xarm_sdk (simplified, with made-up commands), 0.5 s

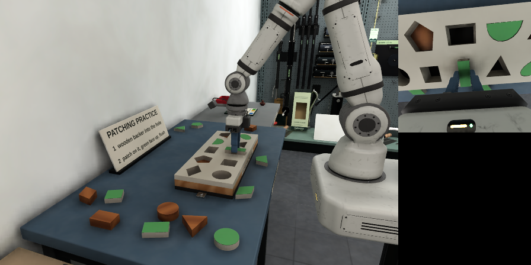R 428 -25 69, 0 0 -100, -6 -100 0, 25. Base. Camera 294 863 420, 27 -91 -32, -96 -28 -1
arm.set_servo_cartesian([427.6, -24.5, 68.8, 179.8, -0.2, -3.7])
arm.set_gripper_position(197)
base.move(0.0, 0.0, 0.0)

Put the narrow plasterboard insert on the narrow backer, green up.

arm.set_servo_cartesian([427.7, -24.5, 61.1, 179.8, -0.2, -3.7])
arm.set_gripper_position(172)
base.move(0.2, 0.0, 0.0)
